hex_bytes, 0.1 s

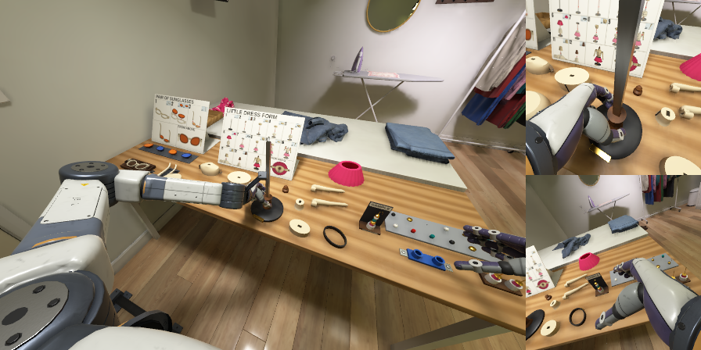R 438 357 192, -54 57 62, 75 0 66, 96, tips 15 -12 123, 21 106 124, 4 106 125, -13 107 122, -28 104 102. L 15 515 477, 59 80 10, 22 -4 -97, 50, tips 15 -14 124, 24 -78 125, 7 -79 125, -10 -42 60, -21 -39 54. Base. Head 23 39. Camera 573, 0 63 77, 100 0 0

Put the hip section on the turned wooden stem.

8008008008008008000008008008008008008008008008008008008008008008008127FB7AC8008008007EB8008008008008008008008008008007F3814800800800800800800800800
